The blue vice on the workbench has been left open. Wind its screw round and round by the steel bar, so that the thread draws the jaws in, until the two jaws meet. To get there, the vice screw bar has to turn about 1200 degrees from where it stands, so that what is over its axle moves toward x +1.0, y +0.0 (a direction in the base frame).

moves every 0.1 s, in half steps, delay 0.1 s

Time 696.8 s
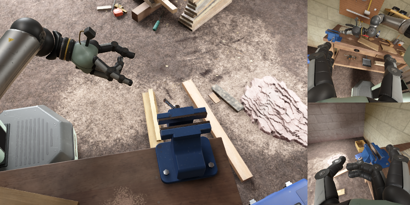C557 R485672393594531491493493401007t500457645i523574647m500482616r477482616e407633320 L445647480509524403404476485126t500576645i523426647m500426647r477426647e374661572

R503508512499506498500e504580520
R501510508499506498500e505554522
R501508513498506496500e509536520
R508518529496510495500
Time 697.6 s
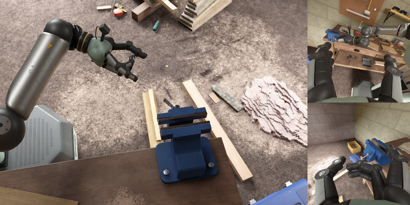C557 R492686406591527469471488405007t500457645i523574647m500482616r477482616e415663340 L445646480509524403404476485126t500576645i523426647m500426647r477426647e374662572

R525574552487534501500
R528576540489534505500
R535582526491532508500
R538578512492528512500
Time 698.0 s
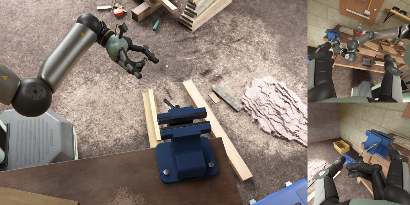C557 R499703416579525444448478418007t500457645i523574647m500482616r477482616e424673367 L445646480509523403404476485126t500576645i523426647m500426647r477426647e374662572

R537564499496522515500
R525544493498514512500
R510520493
hold
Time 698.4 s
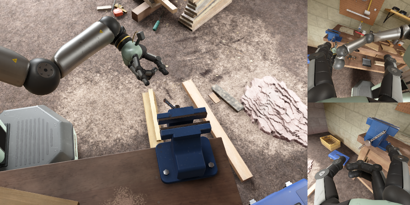C557 R506716417567528432439470427007t500457645i523574647m500482616r477482616e426673385 L445647480509523403404476485126t500576645i523426647m500426647r477426647e374662572

hold
hold
hold
hold
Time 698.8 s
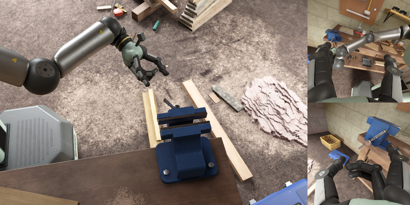C557 R505716417568529432439471426007t500457645i523574647m500482616r477482616e426673384 L445646480509523403404476485126t500576645i523426647m500426647r477426647e374662572

R498496496
hold
hold
hold
R505520482498504501500
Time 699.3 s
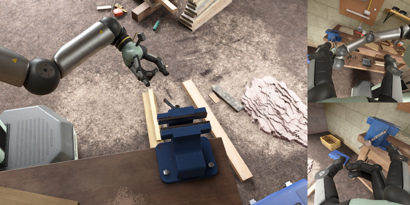C557 R506715416568529432439471426007t500457645i523574647m500482616r477482616e426673384 L445646480509523403404476485126t500576645i523426647m500426647r477426647e374662572

R516540467498506501500
R520542456497506499500
R520536450497506499500
R522524445498508501500
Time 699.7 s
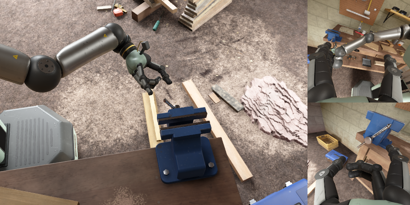C557 R509723409565527429436469430007t500457645i523574647m500482616r477482616e428671386 L445647480509523403404476485126t500576645i523426647m500426647r477426647e374662572

R523508442496510502500
R527488447496512500500
R531470461496510500500
R537458484500502500500
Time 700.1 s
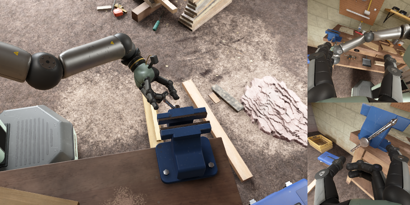C557 R515724397559525423430467436007t500457645i523574647m500482616r477482616e430668387 L445646480509523403404476485126t500576645i523426647m500426647r477426647e374662572

R545454503504494500500
R556462515509484501500e519460503
R566474522509476501500
R568498521512470502500
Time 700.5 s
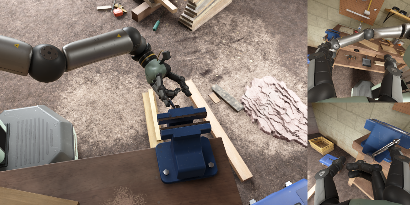C557 R527716399564528428435470430007t500457645i523579645m500482616r477482616e433660387 L445646480509523403404476485126t500576645i523426647m500426647r477426647e374662572

R563524521514466503500
R547550517514468503500
R528574510512472503500
R503590503510478502500
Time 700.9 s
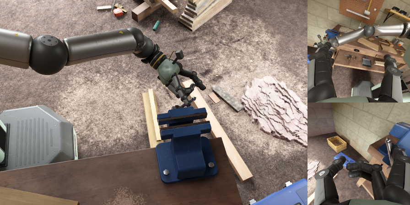C557 R538720403576532443449476418007t500457645i523583642m500482616r477482616e435656388 L444646480509523403404476485126t500576645i523426647m500426647r477426647e374662572

R479598496
R454588489503500501500
R436576484500510500500
R427550477495518498500
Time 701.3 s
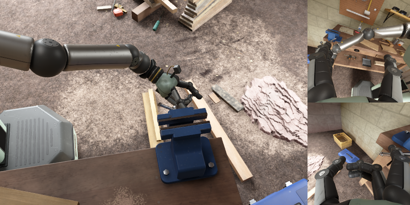C557 R536738403580535450456476413007t500457645i523575646m500482616r477482616e432663391 L445647480509523403404476485126t500576645i523426647m500426647r477426647e374662572

R420520471492526497500
R424490470490532498500e485528491
R434464468488532497500
R452438470488530497500
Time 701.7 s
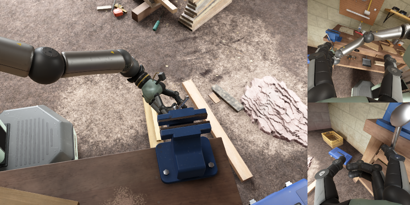C557 R520742398568530433440470425007t500457645i523562651m500482616r477482616e428670388 L445647480509523403404476485126t500576645i523426647m500426647r477426647e374662572

R474418474488526498500
R499410483493516499500
R523408492
R545420503500496500500
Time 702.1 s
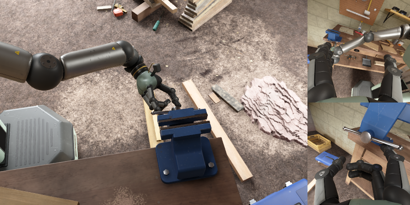C557 R516726395558526423430467436007t500457645i523563650m500482616r477482616e430668385 L445646480509523403404476485126t500576645i523426647m500426647r477426647e374662572

R560434509504486500500
R567462519507476501500
R569490523510472502500
R562520521512470503500
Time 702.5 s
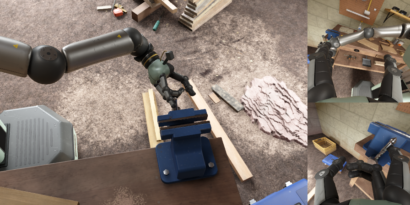C557 R530716398567528432438471427007t500457645i523578645m500482616r477482616e434658386 L444646480509523403404476485126t500576645i523426647m500426647r477426647e374662572

R550546520514468503500 L499500498
R530570513512470502500
R509588507510476502500e488530503
R482596499 L500498496
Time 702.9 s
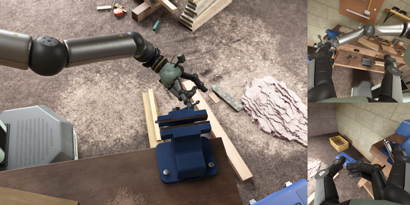C557 R539723402578533447452476415007t500457645i523584642m500482616r477482616e435656387 L444646480509523403404476485126t500576645i523426647m500426647r477426647e374662572

R458594494505496502500
R438580488500508500500
R427560477497518497500
R421530473492526497500
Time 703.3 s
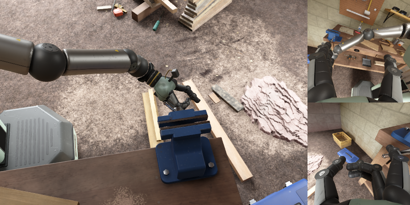C557 R532742401578534447454475415007t500457645i523570648m500482616r477482616e430667389 L445647480509523403404476485126t500576645i523426647m500426647r477426647e374662572

R421498469490530498500 L495498498
R428470470488532498500
R445446469488532498500
R467424475490526498500
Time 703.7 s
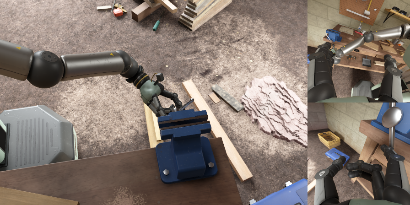C557 R518740396566529430438469428007t500457645i523561651m500482616r477482616e428670386 L445647480509523403404476485126t500576645i523426647m500426647r477426647e374662572

R489412481490520498500
R518410490495510498500
R532420499500500500500e517470495 L497498497
R522446499e512480497
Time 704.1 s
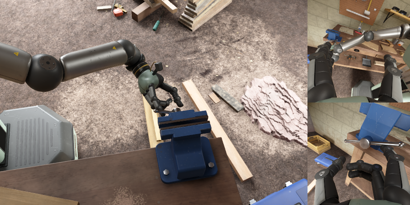C557 R519723394559525423430467436007t500457645i523564650m500482616r477482616e430666383 L445647480509523403404476485126t500576645i523426647m500426647r477426647e374662572

R506480498e504492505
Re501498508 L499498498
hold
hold
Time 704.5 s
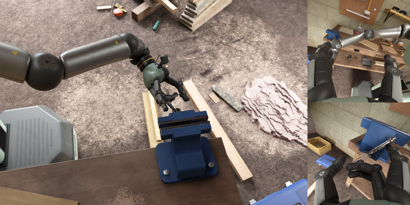C557 R521718393559525423431467436007t500457645i523573647m500482616r477482616e431665382 L445646480509523403404476485126t500576645i523426647m500426647r477426647e374662572

hold
hold
R495498498
R495498498
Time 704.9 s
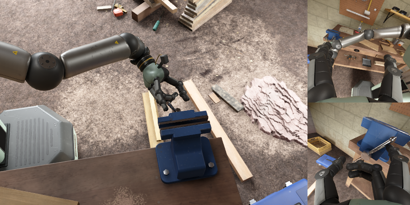C557 R521718394559525423431467436007t500457645i523574647m500482616r477482616e431665382 L445646480509523403404476485126t500576645i523426647m500426647r477426647e374662572

hold
hold
R527484508504490500500
R560474518509480501500
R570484520511474500500
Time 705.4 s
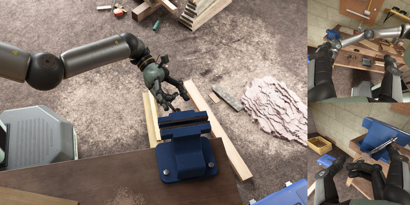C557 R525717395563527427434469432007t500457645i523578645m500482616r477482616e433661383 L445646480509523403404476485126t500576645i523426647m500426647r477426647e374662572

R568508521513468501500
R555538517514468503500
R538564512514470503500
R516582506512476503500 L499500498
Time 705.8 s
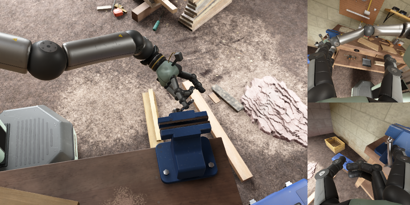C557 R538720400576532443449475418007t500457645i523584642m500482616r477482616e435657385 L444646480509523403404476485126t500576645i523426647m500426647r477426647e374662572

R491594499510484502500
R466592493504494500500
R444582487502504499500
R430560480497516499500e476548500
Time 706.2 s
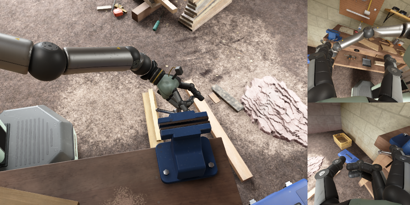C557 R537736401580535451457476413007t500457645i523578645m500482616r477482616e433662387 L445647480509523403404476485126t500576645i523426647m500426647r477426647e374662572

R424534474493524499500
R423504468490530498500
R429476467488532497500
R445448469488532497500
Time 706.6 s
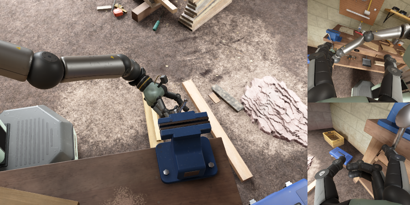C557 R521743396570531435442470424007t500457645i523562650m500482616r477482616e428670385 L445647480509523403404476485126t500576645i523426647m500426647r477426647e374662572

R464428472489528496500
R489412479492520497500
R512408486495512498500
R536412498499502498500
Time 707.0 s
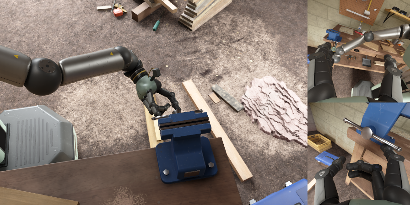C557 R515730392560526424431467435007t500457645i523563650m500482616r477482616e428670382 L445646480509523403404476485126t500576645i523426647m500426647r477426647e374662572

R553426507503490501500
R565448514507482501500
R568476521510474502500
R566506522512470502500e514468507
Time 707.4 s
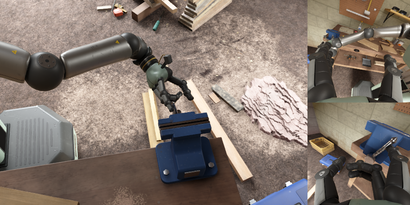C557 R526716394564527428434470431007t500457645i523575646m500482616r477482616e432662381 L445646480509523403404476485126t500576645i523426647m500426647r477426647e374662572

R559530520512468502500 L499500498
R541548515512472503500
R524556509511476504500
R509550505507484501500
